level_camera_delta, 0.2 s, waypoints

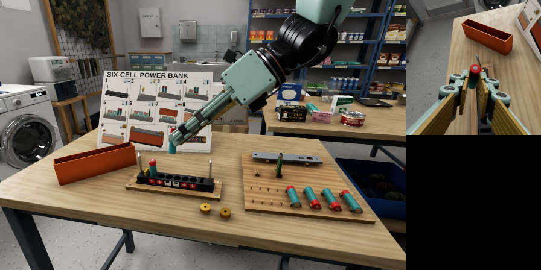R -51 207 477, -77 64 1, 29 32 90, 16. Base. Camera 363, 0 40 92, 100 -1 0

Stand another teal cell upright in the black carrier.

R480520500517494498484 B500500500
